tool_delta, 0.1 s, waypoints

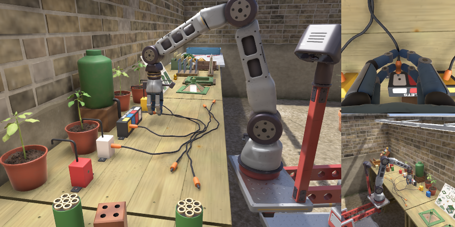R -68 352 1049, 2 100 0, -17 0 -98, 0, tips 19 -6 147, 18 10 148, -18 12 146, -18 -12 146. Base. Camera 409, 0 33 95, 100 1 0

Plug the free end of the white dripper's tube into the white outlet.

R490502509500502498499t500532480i500456468m500459473r500539474 B500500500
